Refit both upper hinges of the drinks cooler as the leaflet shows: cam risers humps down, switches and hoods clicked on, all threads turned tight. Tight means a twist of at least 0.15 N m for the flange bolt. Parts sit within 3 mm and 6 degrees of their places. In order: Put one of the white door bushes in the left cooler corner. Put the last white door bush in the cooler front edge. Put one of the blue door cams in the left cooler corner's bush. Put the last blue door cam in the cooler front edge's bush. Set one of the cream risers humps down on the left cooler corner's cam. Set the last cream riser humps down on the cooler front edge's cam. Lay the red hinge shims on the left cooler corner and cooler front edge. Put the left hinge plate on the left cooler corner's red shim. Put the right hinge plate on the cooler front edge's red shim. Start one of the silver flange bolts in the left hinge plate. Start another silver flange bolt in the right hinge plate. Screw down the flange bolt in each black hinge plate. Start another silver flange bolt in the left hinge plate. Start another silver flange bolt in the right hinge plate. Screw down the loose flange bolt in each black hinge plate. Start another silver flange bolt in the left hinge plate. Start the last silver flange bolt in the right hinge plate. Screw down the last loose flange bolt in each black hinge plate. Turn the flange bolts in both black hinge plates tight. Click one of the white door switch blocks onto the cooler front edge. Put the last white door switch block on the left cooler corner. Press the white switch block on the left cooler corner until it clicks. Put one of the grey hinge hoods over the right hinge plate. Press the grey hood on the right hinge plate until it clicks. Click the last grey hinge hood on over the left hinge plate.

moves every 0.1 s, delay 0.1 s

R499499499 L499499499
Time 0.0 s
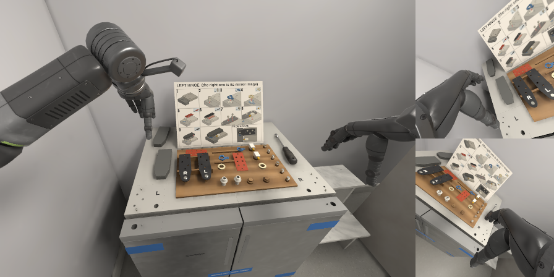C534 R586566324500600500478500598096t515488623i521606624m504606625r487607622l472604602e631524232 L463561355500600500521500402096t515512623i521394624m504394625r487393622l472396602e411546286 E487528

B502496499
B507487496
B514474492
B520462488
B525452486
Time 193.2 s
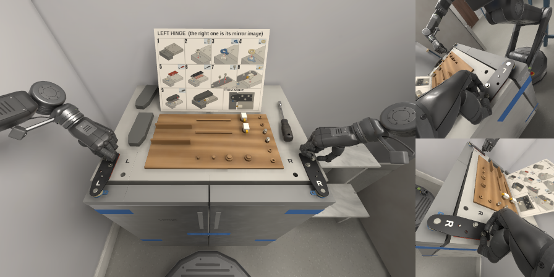C548 R588615326496600500404496527007t517531607i518563608m506544573r490540565l479540559e636553251 L420615327503600498405504531007t517469607i518437608m506457574r490460566l479461559e375550268 E500543

R498501498500443500500t500505500i500495500 L498500499501444499500t500495500i500505500
R499500498499450500500e476500544 L499500499501450499500
R500501498500455499500i500495500 L499500499500456500500i501505500
R500500499500459499500t500498500i500495500 L500499498500460500500t500498500i501505500
R499500498500462499500i501495500e481498526 L500499498500462500500t500502499i500501499
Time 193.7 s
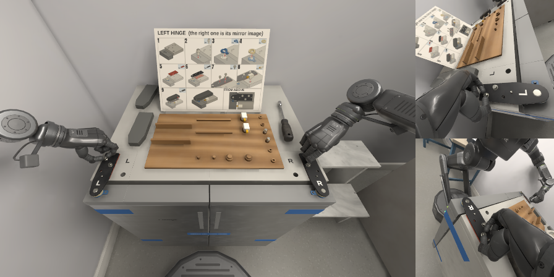C548 R587615326496600497421495439001t517535607i518558608m506544574r490540566l478539560e626554273 L419615327503600502418504443001t517465607i518442608m506457574r490460566l479461559e366551246 E500543

R499500498500464499500t500500499i500499499 L500500498500464500500t501499498i500503498m500500499r500500499l500500499
R501500499500464499500t501504498i501498498m500500498r500500499l501500499 L500500498500464500500m500500497r500500497l500500498
R501500499500464500500m500500497r500500497l501501498 L500499499500464500500t501497498i501505498l500500497
R501500498500464500500t500505498i500496498l501500497e488495512 L499499499500463500500t501496499i501505498m500500497r500500497
R501500498500467500500i500496498m500500497r500500497e489490511 L499499499501466501500i501506498m500500497r500500497l501499497
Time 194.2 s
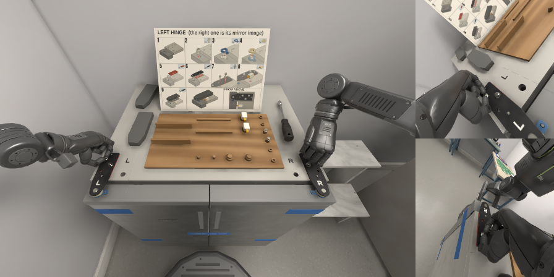C549 R587615325499600496480495402000t518535606i519556607m506544572r490540564l479539558e617553285 L419615327502600503474503404000t517465605i519444608m506457571r490460564l478461557e365552240 E500543

R500499499500485499500m500500497r500500497l500500498e493488506 L499499499501484501500t501495498i501506497m500500497r500500497
R500500499500508500500m500500497l500500498 L500499500501507500500t500494497i501507496m500500497r500500497l501499498
R500500500500526500500m500500497r500500497l501501498 L500500500500525500500t501493497i502508496m500500497r500499497l500499498
R500500500500533500500m500500497l501501498 L500500500500532500500t500492497m500500497
R500500500500536500500t501504498i501495498m500500497r500501497l500501498e513501487 L500500500500536500500i502509495r500499498l500499498
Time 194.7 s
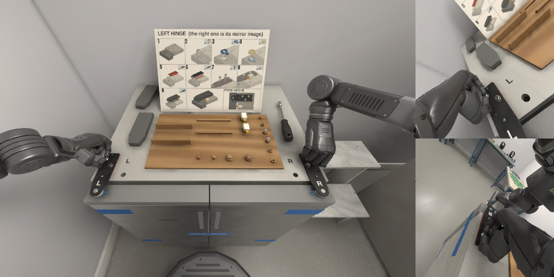C548 R587615325499600495485495401000t517535606i519556607m507544568r490540561l479539555e616551286 L419615327501600504480504402000t518465605i519444608m506456567r490460560l479460554e365552241 E500543

R500500500500536500500t501505498i501494497m500500497l500500498 L501500500500536499500t500492496i501510494m500499498r500499498
R501500500500536500500t501506498m500500497r500501498l500500498 L501500500500536499500m500499498l500499498
R501500500500536500500t501507497i501493496m500501498r500501498l500501498 L501500500500536500500
R501500500501538500500t501508497i502492496m500501498 L501500500500538500500r500499498
R501500500501543500500t501509496i502491495r500501499 L501500500500544500500
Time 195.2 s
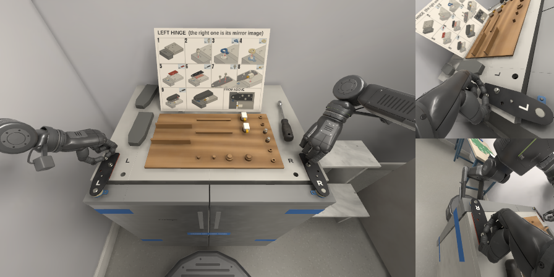C549 R587615326497600496430495428000t517535606i519556608m507544564r490541557l479540552e623552277 L420615327503600502427504431000t518464605i520444608m506456564r490458557l478458551e366552243 E500543

R502500500500549500500r499501499 L501500499500550499500
R502500500500555500500l500501500 L501500499500555499500
R502500499500558500500e523498447 L501500499500558499500
R502500499501556500500 L501500498500557500500
R502501498501553500500 L501500498500554500500
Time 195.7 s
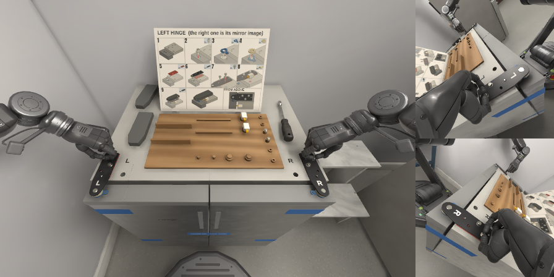C548 R587615327496600500401497517000t518535606i520556608m507545563r489542556l478542551e636552252 L420615327504600499402504521000t518464605i520444608m506456563r490457556l478458551e374553267 E500543

R502501498501548500500 L501500498500548500500
R502501498500543500500 L500500498500543500500e522498532
R501501497500539500500 L500500498500539500500
R501501497500536500500 L500499499500536500500
R500501497500536500500 L500499499500536500500
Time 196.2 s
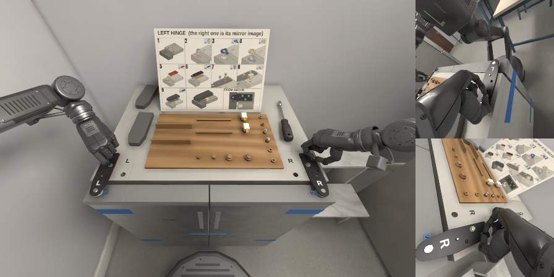C549 R588615326498600503441497580000t518535606i520556608m507545563r489542556l478542551e639553238 L420615326503600496445505583000t517464605i520444608m506456563r490457556l478458551e385552282 E500543

R500501497500536500500 L500500498500535500500e516497518
R500501497500536499500 L499500498500536501500t501495498i500508495m500499499r499499500
R500501497500538499500 L499500498500538501500t501494498
R500501497500542499500e496497523 L499500498500542500500t501492497i501509494e513488512
R500501497501544499500 L499500498500543500500i502510494e511483509
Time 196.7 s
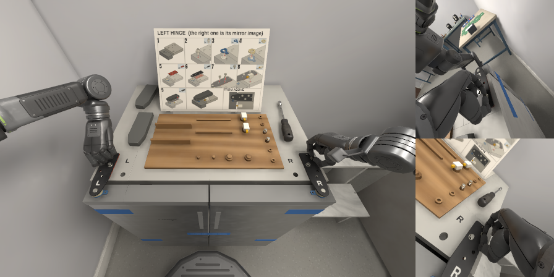C549 R588615326499600503500497600000t518536606i520556608m507545563r489542556l478542551e639553241 L420615326499600495505505600000t518465606i519444608m506455563r490457556l478458551e391550289 E500543

R500500498501531499500 L499500499500530500500
R500500498500514499500 L500500499500513500500t501491496
Rt501508496r500501500
hold
hold
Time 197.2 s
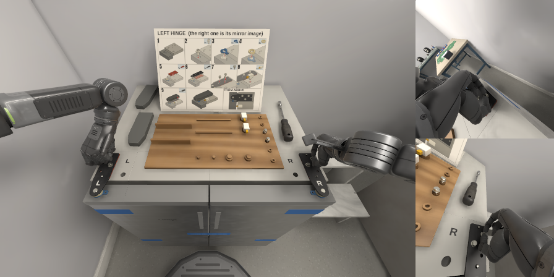C548 R589615326501600504535496594000t518536606i520556608m507545563r490543556l478542551e637552248 L420615326498600496540505592000t518465606i519444608m506455563r490457556l478458551e393547290 E500543

Rt501504498i501494497 L500499499t500495498i501506497
R499499499500497500500t500501500i500499500r500499500 L500498499500496500500t500499500i500501500
R499498499500482500500t500499500i500501500 L500498500500482500500t500501500i500499500
R499499500500465500500t500498500i500502500 L500498500500466500500t500502500i500498500
R499499500500457500500t500497501i500503500 L500498500500457500500t500503500i500497499e492503493
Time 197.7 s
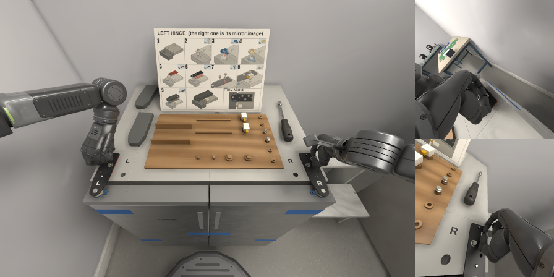C548 R588615326501600503527496596000t518535606i520556608m507545563r490542556l478542551e638552246 L420615326498600496531505595001t518465606i518444608m506455563r490457556l478458551e393547290 E500543

R499498500500458500500t500496500i500503500 L500498500500458500500t500504500i499497500
R500498500501461501500i500503500 L499499501500462500500i499495500m500501504r500501502l500501501
R500498500501463501500t500499500m500500501 L499500500501463499500t500501500m500501506r500502506l500500503
R500498500501464500500i499502500m500499505r500499504l500500503 L499500500501464499500r500501504l500501504
R499498500501463500500m500498507l501498505 L500499500500464500500t500500501m500500506r500502506l501502506e483501480
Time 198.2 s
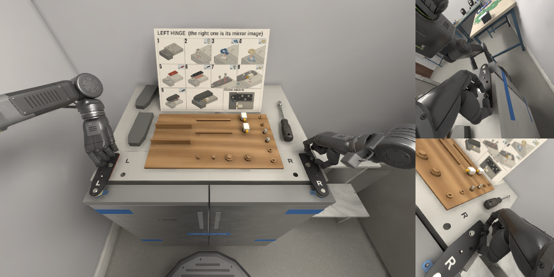C548 R588615326498600503454497589006t518532606i520561608m507545563r490542556l478542551e639553238 L420615326502600496457504590007t518469606i518438608m506456567r490458559l478459553e385550283 E500543

R498499500500463500500m500498508r500499507l501497506 L500499500500464500500m500500505r500501505
R498499500500461501500i499501500m500500506r500499505l500499503 L500499500500462500500m500501504l500501502
R498498499500456501500m500501504r500499505l500500502 L498499500500457500500m500501503l500500502e477499466
R498498499500451501500m500501503r500500502l500500502 L498499500501452500500m500500502r500500501
R497499499501445500500r500500502 L498499499501446500500
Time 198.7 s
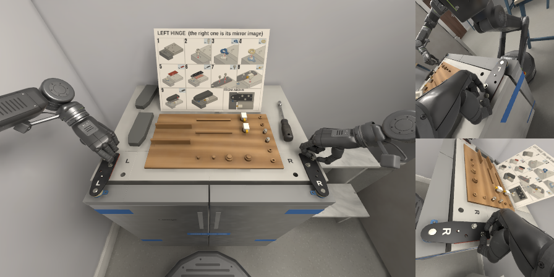C548 R588615326497600501411497546006t518532606i518562608m507543572r490540564l478540557e638553246 L420615327503600497413504550007t518469607i518437608m506457573r490460565l478461558e378551273 E500543

R497500499501440500500t500501500i500499500l501499502 L498500499500441500500t500499500i500502500
R498500498500442500500t499505500i500495500e476501552 L498500499500442499500t500495500i501505500e480500449
R499500498499448500500 L499500499501448499500i501505500
R500500499500454500500t500504500i501495500 L499500498501454500500i501506500
R500501498500458500500t500498500i501495500e479499531 L500500498501459500500i501506500
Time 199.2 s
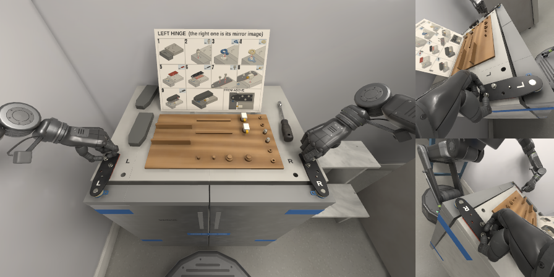C548 R587615326496600497415495448001t517535607i518559608m507544574r490540566l479539559e626555273 L420616327504600501413504452001t518465607i519441608m506456574r490460566l478461559e367551246 E500543

R499501498500461499500i501495500 L500500498500462500500t500503499i500502499
R499501498500463498500t500499499i500499499 L500500498500464500500t501498498i500504497m500500499r500500499l501500499
R500500499500464499500t500504498i500498498m500500498r500500498l500500499 L499500498500464500500t501496497m500500497r500500497l501500498
R501500499500464499500m500500497r500500497l500500498e486497515 L499500499500464500500i501505497
R501500498500464500500t500505498i500496498l500500497 L499500499500463500500t500496498i501506497m500500497r500500497l500500498
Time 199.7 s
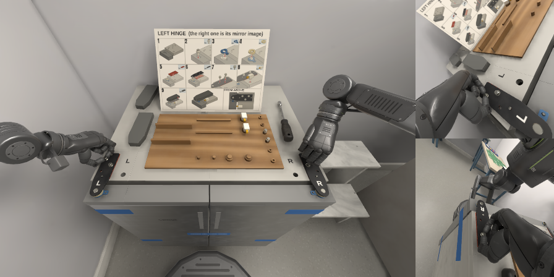C548 R587615325498600496459495409001t518534606i519556608m507544574r490540566l479539559e619554282 L419616327502600503454504411000t518465606i519443607m506456573r490460565l479461558e365552240 E500543

R501500498500464500500t500503499i501495498m500500497r500500497e489492511 L499499499500464501500t501496498m500500497r500500497l500500498
R500500499500481500500t500504499m500500497r500500497l501501498e492489508 L500499499501480500500t501495498i501507497m500500497l500500498
R500500499500504499500t500505498i501494497m500500497l501501498 L500499500501503500500t501494498i501508497m500500497r500500497l501499498
R500500500501523499500t500506498i501493497m500500497r500501498l500501498 L500499499500522500500t501493497m500500497l501499498
R501500500501532500500i501493496m500500497r500501498l500500498 L500500499499531500500t501492497i502509496m500500497r500499497l501499498
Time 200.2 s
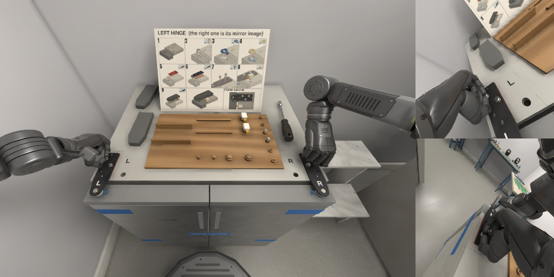C548 R587615325500600495497495400000t518535606i519556608m507544569r490540561l479540556e615550287 L419615327501600505491505401000t517465605i519444608m507456568r490460561l479460555e366552241 E500543

R501500500500535500500t501507497i502492496m500500497r500501498l500501498e513502486 L501500500499535500500
R501500500500537500500t501508496r500501498l500501498 L501500500500536500500t501491496i502510495m500500497r500499498l500499498
R501500500500537500500i502491495m500501498r500501498 L501500500501536500500
R501500500500537500500 L501500499501536500500
R501500500500538500500t502509495i501490494m500501498r500501498l500500499 L501500499500537500500m500499499r500499499l500500499
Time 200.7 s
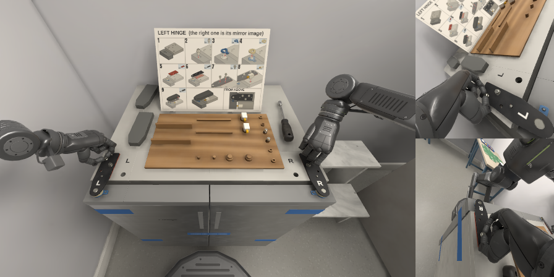C548 R587615326498600496437496422000t517535606i520555608m507545565r490542558l478541553e623552278 L419615327502600503434504425000t518464606i519444608m507456564r490459557l479459552e366552242 E500543

R502500500501542500500 L500500500500542499500
R502501499501547500500 L501500499500548499500
R503501499500553500500e525498453 L501500499500553499500i502510494r500499499
R503501498500558501500 L501500499500557500500
R503500498500559501500 L501500498500558500500
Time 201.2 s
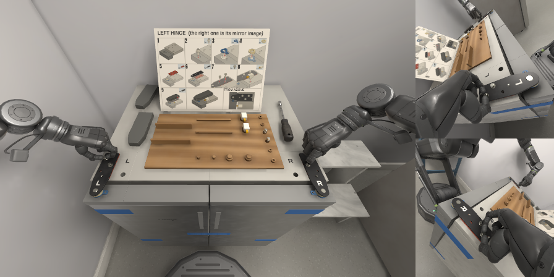C548 R587615326497600499402497479000t517535606i525554608m507545563r490542557l478541552e632553264 L420615327504600500401504484000t518464606i519444609m507455563r490458557l478459551e369552255 E500543

R502500498500555501500 L501500498500554500500
R502500498500550500500 L500500498500550500500e525501541
R501500497501545500500 L500500498500545500500e523495533
R501501497501540500500t504509496m500500499r499501499l500501499 L499500498500540500500
R501501497500537501500 L499500498499536500500
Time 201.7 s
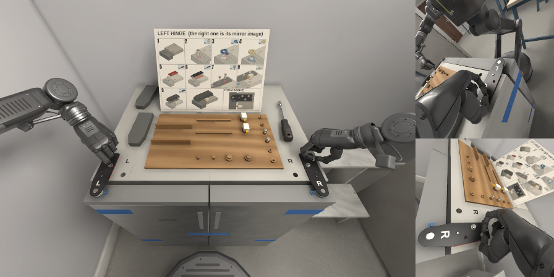C548 R588615327498600502423497564000t517535606i525554608m507545563r490542557l478541552e639553242 L420615327503600497427504568000t517464606i521444608m507455563r490457556l478459551e381553277 E500543

R500501497500537500500 L499500498500535500500e517497520
R500501497500537500500 L499500498500536500500
R500501496500537500500 L499500498500536500500
R499501497500538500500 L499500498500537500500
R499501497501542500500t504509496i496490494 L498500498500540500500e511491510
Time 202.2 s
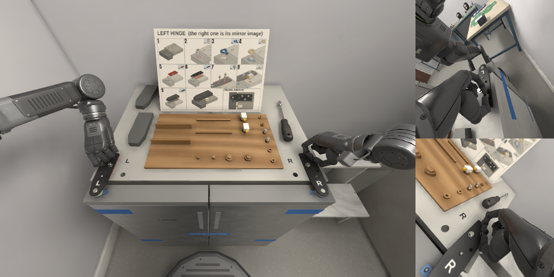C548 R588615326499600503482497598000t517535606i525554608m507545562r489543556l478542551e639553239 L420615326501600495488505599000t517464606i521444608m507455563r490457556l478459551e390551288 E500543

R499501497501545500500e495497529 L498500498500544500500e511483509
R499500498501536500500 L498500499500535500500
R499500498500519500500 L499500499500518500500
R499500498500506500500
hold
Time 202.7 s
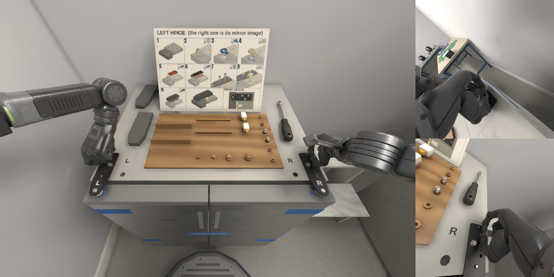C549 R589615326501600504534496594000t518535606i524554608m507545562r489543556l478542551e637552248 L420615325498600495540505592000t517464606i521444608m507455563r490457556l478459551e393546290 E500543

hold
Rt503507497i497491494 Lt502494497i499507496
R499499499500497500500t501502499i499498499 L499498500501496500500t501498499i500502499
R498499499500482500500t500499500i501500500 L499498500501481500500t500501500i500499500
R499499499500466500500t500498500i502501500 L499498500501465500500t500501500e495502496
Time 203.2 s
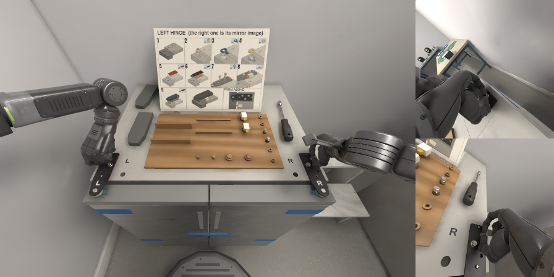C549 R589615326501600504531496595000t518535606i522555608m507545562r489543556l478542551e638552246 L420615325498600496537505593000t517464606i520444609m507455563r490457556l478459551e393547290 E500543

R499499499500458500500t500497500i502502500 L500499500500457499500t500503500i501498500
R500498499500459501500t500497500i501503500 L500499500500459499500t500503500i501497500
R499498500500462501500t499497500i499507500m500499504r500499502l500499501 L500500500500463500500t500504500i500495500m500500501r500500501l500500501
R499498501501464501500t500499500i497506500m500499505r500500503l500500503 L500499501500464500500t500502501i498495500m500501505r500500503l500500503e487502487
R499498501501464500500i496504500m500498507r500499504l500499504 L500499500500464500500m500500506r500501504l500501503
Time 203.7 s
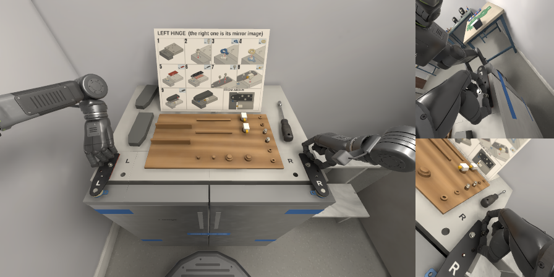C548 R588615326499600502465497594006t518531606i524560608m507544564r490543557l478542551e639553238 L420615326501600495470504595006t517468606i521440608m507455563r490457557l478459551e387549285 E500543

R500498500501464500500i496501500m499499507l501498506 L499499500500464500500m500500506r500502507l501502506
R499498500500463500500i497500500m499500506r501497504l501498503 L499499500500464500500i499500499m500500506l500501503
R498499499500462501500i498500500r501498504l501499502 L499499500501463499500r499500503l500500503e480500474
R498499499500457501500i498500500m500500502r500499504l501500502 L499499500501458500500m500501504r500500502l500500502
R498499499500452501500r500501503 L499499500501453500500i499500500r500500502
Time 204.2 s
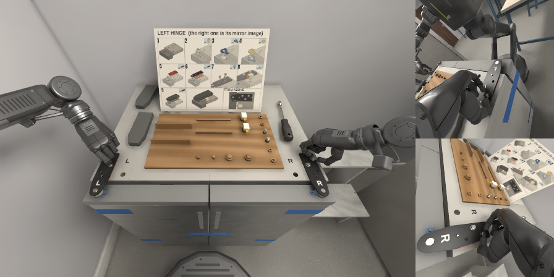C549 R588615326497600501420497560007t518531606i519562608m506544573r490540562l478540557e638553243 L420615327503600496423504563007t517469607i518438608m507456572r490459564l478460557e380550277 E500543

R497499499500445500500r500500502 L499499499500446500500e474499452
R497500499501440500500i500499500m500500501r500500502l500499501 L498500499500441500500l501501501
R498500499501442501500t499505501i500495500l500499501 L498500499501442500500t501495499i501505500
R499500498500448500500 L498500499501448499500
R499500498500453499500t500504500i501495500e477500539 L499500499501454500500
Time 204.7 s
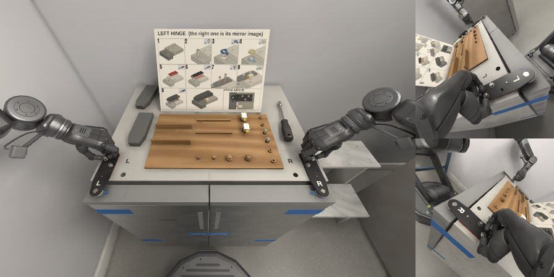C548 R587615326496600499404496472005t518532606i518561608m506543574r490540566l478539559e631554265 L420616327503600500403503476006t517468607i518438608m507457574r490459566l479461559e369550254 E500543

R500500498500458499500t500498500i501495500 L499500499501459500500t500498500i500503500
R500500498500461499500i501495500 L500500498501462500500t500503500i500501499
R500500498500463499500t500499499i500499499 L500499498500463499500t500499499i500504498m500500498r500500499l500500499
R500500499500464499500t500504498i500497498m500500499r500500499l500500499e483496520 L500500498500464500500t501495497i501507496m500500497r500500497l500500497
R501500499500464499500i500497497m500500497r500500497l501501498 L500499499500463500500t501492496i502509495m500500497l501500497
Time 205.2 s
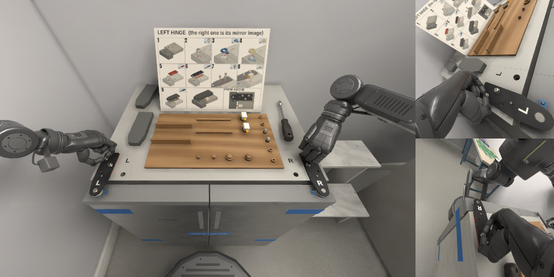C549 R587615325498600496452496412002t518533606i519556608m506543574r490540566l478539559e620554282 L419615327503600503447504415001t518465606i518442608m507457573r490459565l479461559e365552240 E500543

R501500499500464499500l501500497 L500499498500463500500m500500497r500500497
R501500498500464500500t500503499i501495498m500500497r500500497l501500497e488494512 L499499498500463500500t501492497i501509496m500500497r500500497l501499497
Rt500504499i501494498m500500497r500500497l500500498e492489508 L500499499i501509496m500500497
R501500499500502500500i501494497m500500497r500500497l500501498 L500499500500501501500m500500497r500500497
R500500500500521499500t500506498i501493497m500500497r500500497l500501498 L500500500500521500500m500500497r500500497l500500498
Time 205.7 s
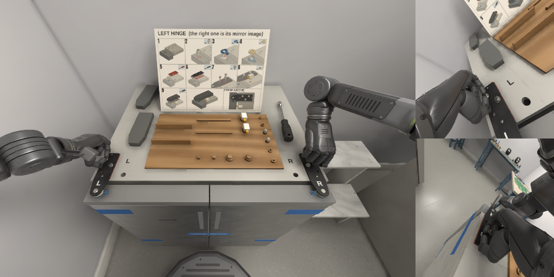C548 R587616325500600496501496400000t518535606i519555608m506543571r490540562l479539556e615551286 L419616327501600504495504400000t517464606i519444608m507456569r490459561l479460554e366552242 E500543

R500500500500532500500t501507497i502492496m500500497r500500497l500501498 L500500500500531500500
R500500500500536500500t501508497m500500497l500501498e512502488 L500500500500535500500t501492496m500500497r500499497l500499498
R501500501500537500500t501508496i502491495m500500497r500501498l500501498 L500500500500536500500
R501501500500537500500t501509496l500501498 L500500500500536500500
R502501500500537500500i500490494m500501498r500501498 L500500500500536500500m500499498r499499499l500499499
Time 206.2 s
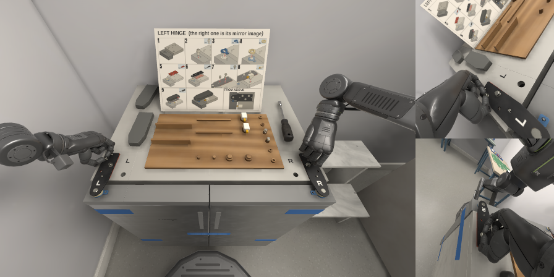C548 R587615325499600496454496411000t517535606i520555608m506543566r490540559l478541553e619551282 L419615327502600503450504414000t518464606i518444608m507456565r491459557l479460552e365552240 E500543

R502501500500537500500m500501498 L501500500500537500500
R502501500500543500500 L501500500500543500500
R502501500501550500500m500501499r499501499l500500499 L501500499500550500500
R502501500501557500500e527499450 L501500499500557499500
R503501499500560500500 L501500499500559499500
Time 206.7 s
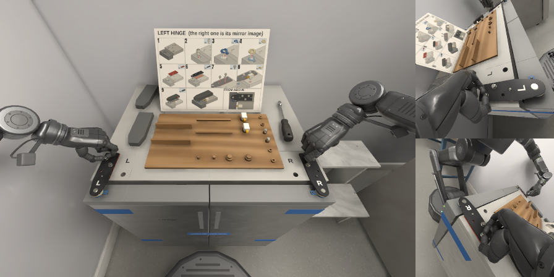C548 R587615326497600498404497471000t517535606i519555608m506545563r490542556l478542551e632553263 L420615327503600500403503476000t518464606i518443608m507455563r490458556l479459551e369552256 E500543

R503501499500558501500 L501500498500558499500
R503501498500554501500 L501500498500554499500e525500546
R502501498501550501500 L500500498500550500500
R502501498501545500500 L500500498500544500500e523495533
R502501497500540500500 L500500498499539500500
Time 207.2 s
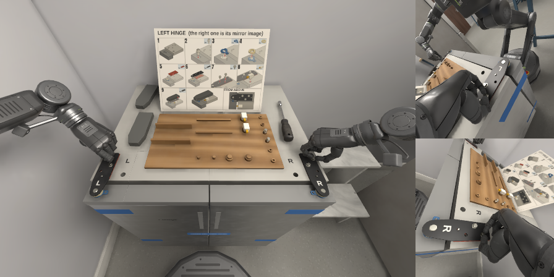C548 R588615327497600501415497553000t517535606i519555608m506545563r490542556l478542551e638553245 L420615327503600498419504558000t518464606i518443608m507455563r490458556l478459551e379552274 E500543

R501501497500537501500 L499500498499537500500
R501501497500537501500 L499500498500536500500e517497519
R501501497500537500500 L499500498500536500500
R500501497500537500500 L499500498500536500500
R500501497500538500500 L499500498500537500500e512496512
